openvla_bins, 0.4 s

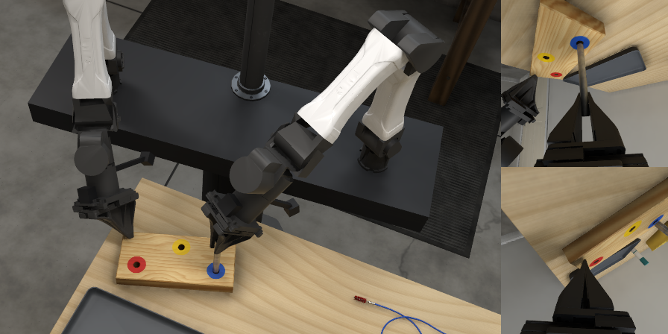R -231 126 1316, 14 97 19, 80 0 -60, 0. L -58 141 1216, -67 68 29, 54 72 -44, 11. Camera 1216, 8 -56 -82

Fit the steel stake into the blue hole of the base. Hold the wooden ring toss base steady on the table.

128 128 128 128 128 128 0 127 132 134 129 129 127 4
